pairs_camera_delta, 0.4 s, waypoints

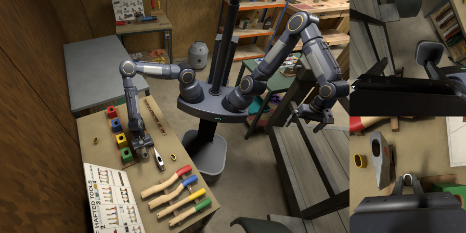R -187 243 1084, 18 88 43, -90 33 -29, 24. L 596 50 797, 1 67 75, -95 -23 21, 110. Base. Camera 1746, -1 -67 -74

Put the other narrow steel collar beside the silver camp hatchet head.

R: position x=+1 y=+2 z=+2 rotation rx=+0.0 ry=-0.3 rz=-0.4 grip=-24 | L: position x=+0 y=+0 z=+0 | base forward=+0 left=+0 turn_left=+0.0
